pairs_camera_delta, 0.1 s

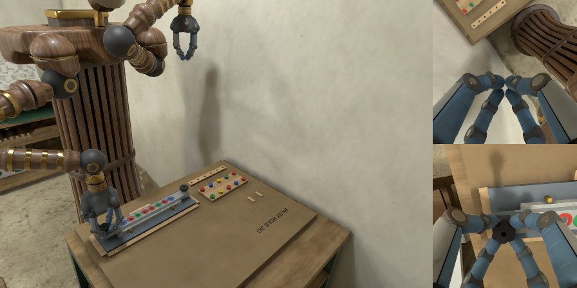R -410 307 1024, -4 89 46, 99 8 -7, 31, tips 0 -29 177, 25 -1 178, 1 22 178, -25 3 178. L -147 -414 1308, -5 88 47, -57 36 -74, 10, tips 0 14 179, 14 0 178, 0 -15 179, -14 0 178. Base. Camera 867, 4 -89 -46

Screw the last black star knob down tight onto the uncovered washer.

R: position x=-1 y=-3 z=-1 rotation rx=-0.1 ry=+0.0 rz=-0.1 grip=-15 thumb thumb_x=+0 thumb_y=+30 thumb_z=-19 index index_x=-46 index_y=+2 index_z=-35 middle middle_x=-2 middle_y=-43 middle_z=-34 ring ring_x=+44 ring_y=-5 ring_z=-33 | L: position x=+0 y=+0 z=+0 grip=-1 index index_x=+0 index_y=+0 index_z=+0 middle middle_x=+0 middle_y=+0 middle_z=+0 ring ring_x=+0 ring_y=+0 ring_z=+0 | base forward=+0 left=+0 turn_left=+0.0
